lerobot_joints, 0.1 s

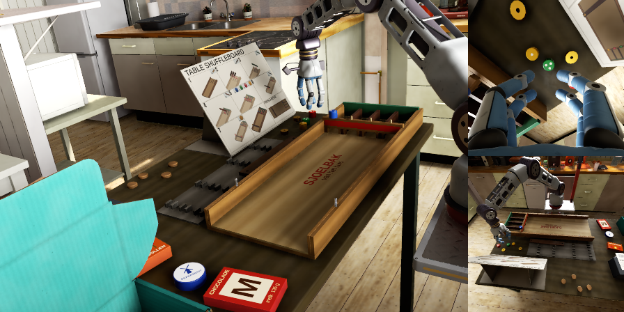R joints 33 48 66 0 66 9, 883 -386 77, -1 1 -100, 74 -67 -1, 35, tips 19 -25 147, 18 25 147, -18 25 146, -18 -25 146. Torso joints 362. Base. Camera 227 961 543, 55 -74 -39, -82 -55 -12
{"j1.pos": 33.5, "j2.pos": 48.3, "j3.pos": 65.7, "j4.pos": 0.1, "j5.pos": 66.5, "j6.pos": 8.9, "grip.pos": 28, "thumb_x.pos": 18.7, "thumb_y.pos": -25.5, "thumb_z.pos": 147.0, "index_x.pos": 18.4, "index_y.pos": 25.3, "index_z.pos": 146.7, "middle_x.pos": -18.4, "middle_y.pos": 24.6, "middle_z.pos": 146.5, "ring_x.pos": -18.4, "ring_y.pos": -24.7, "ring_z.pos": 146.5, "t1.pos": 362.4, "forward.pos": 0.0, "left.pos": 0.0, "turn_left.pos": 0.0}

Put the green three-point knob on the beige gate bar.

{"j1.pos": 33.5, "j2.pos": 49.5, "j3.pos": 65.0, "j4.pos": 0.1, "j5.pos": 65.8, "j6.pos": 9.0, "grip.pos": 28, "thumb_x.pos": 18.7, "thumb_y.pos": -25.3, "thumb_z.pos": 147.0, "index_x.pos": 18.4, "index_y.pos": 25.5, "index_z.pos": 146.7, "middle_x.pos": -18.4, "middle_y.pos": 24.7, "middle_z.pos": 146.4, "ring_x.pos": -18.4, "ring_y.pos": -24.4, "ring_z.pos": 146.4, "t1.pos": 362.5, "forward.pos": 0.0, "left.pos": 0.1, "turn_left.pos": 0.0}
